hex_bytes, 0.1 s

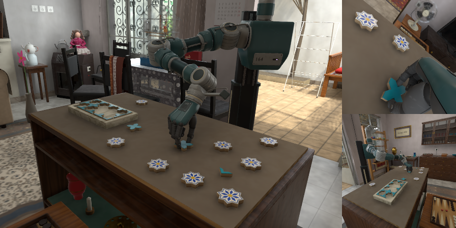R 52 378 785, 0 100 0, -71 0 -71, 18, tips 15 23 124, 16 68 126, 6 43 74, -10 41 66, -22 39 59. Base. Camera 1229, 1 33 94, 100 -3 0

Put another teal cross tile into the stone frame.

800800800800800800DC8800800800800800800800800800800800800800800800800800800
